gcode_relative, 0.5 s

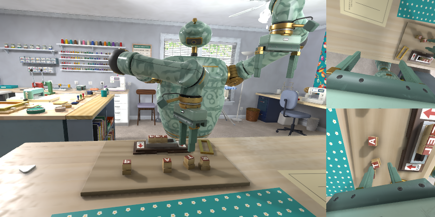R 524 -142 81, -1 -1 -100, -95 -32 1, 40. L 465 159 302, 0 0 -100, 0 -100 0, 110. Base. Camera 994 -276 301, -97 12 -22, 11 99 3

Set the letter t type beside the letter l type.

T1 G91 G1 X11.7 Y6.4 Z-3.0 A-0.1 B-0.1 C1.8 S39.7
